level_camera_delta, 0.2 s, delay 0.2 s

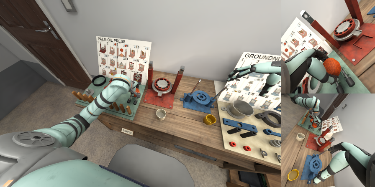R 361 276 217, 0 100 -1, -67 0 74, 81, tips 13 -10 103, 18 89 104, 3 90 105. L -58 474 349, 0 100 0, -30 0 -95, 53, tips 13 -7 105, 18 -72 105, 4 -72 105. Base. Head 18 46. Camera 569, -4 81 58, 100 5 0

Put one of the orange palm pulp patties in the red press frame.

R500500500500500500500t500500500i500500500 L593483509500500500485t501493500i500505500m500501500 B500500500 E499500
